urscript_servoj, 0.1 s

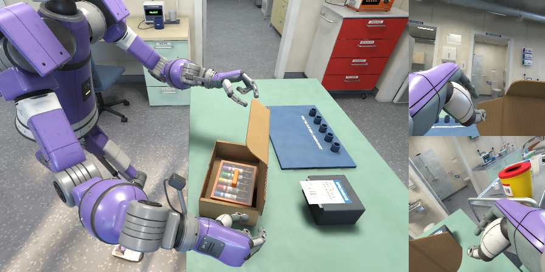R joints 44 23 26 85 51 -65 29, 606 -382 168, 50 69 -53, 81 -58 0, 13, tips 15 27 125, 15 66 125, 7 43 75, -10 40 66. L joints 49 26 -44 112 -21 -46 93, 587 16 222, 66 -56 -50, -73 -33 -60, 13, tips 15 -28 124, 14 -69 125, 6 -43 72, -10 -41 65. Torso joints 482. Base. Camera 550 -648 626, -12 75 -65, 99 16 0
servoj([0.7602, 0.4030, 0.4482, 1.4829, 0.8865, -1.1394, 0.5040]) # right
rq_move(221) # right
set_thumb([0.015, 0.027, 0.125]) # right
set_index([0.015, 0.066, 0.125]) # right
set_middle([0.007, 0.043, 0.075]) # right
set_ring([-0.010, 0.040, 0.066]) # right
servoj([0.8473, 0.4500, -0.7646, 1.9635, -0.3603, -0.7946, 1.6297]) # left
rq_move(219) # left
set_thumb([0.015, -0.028, 0.124]) # left
set_index([0.014, -0.069, 0.125]) # left
set_middle([0.006, -0.043, 0.072]) # left
set_ring([-0.010, -0.041, 0.065]) # left
set_torso([0.482])
set_base([0.000, 0.000, 0.0000])

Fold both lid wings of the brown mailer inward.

servoj([0.7621, 0.4040, 0.4481, 1.4835, 0.8865, -1.1404, 0.5053]) # right
rq_move(222) # right
set_thumb([0.014, 0.027, 0.124]) # right
set_index([0.015, 0.067, 0.125]) # right
set_ring([-0.010, 0.040, 0.067]) # right
servoj([0.9429, 0.5126, -0.7450, 1.8523, 0.0199, -0.7896, 1.6571]) # left
rq_move(223) # left
set_thumb([0.016, -0.027, 0.124]) # left
set_index([0.015, -0.066, 0.125]) # left
set_middle([0.006, -0.043, 0.074]) # left
set_ring([-0.010, -0.041, 0.066]) # left
